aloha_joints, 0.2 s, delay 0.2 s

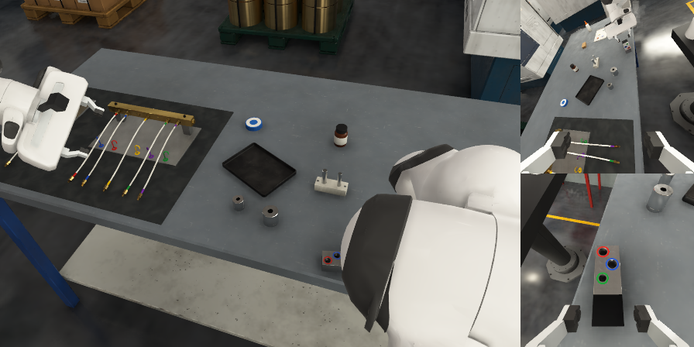R joints -16 10 2 134 48 64 38, 521 -359 51, -7 71 -70, 100 9 0, 58. L joints 5 -18 -5 134 62 63 46, 548 229 311, 21 -81 -55, -92 3 -40, 80. Camera -16 -275 824, 68 18 -71, 20 -98 -6
[0.088, -0.306, -0.083, 2.333, 1.089, 1.105, 0.811, 1.00, -0.272, 0.177, 0.032, 2.340, 0.836, 1.117, 0.666, 0.72]

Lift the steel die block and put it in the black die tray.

[0.088, -0.306, -0.083, 2.333, 1.089, 1.106, 0.811, 1.00, -0.254, 0.228, 0.048, 2.346, 0.862, 1.060, 0.636, 0.72]
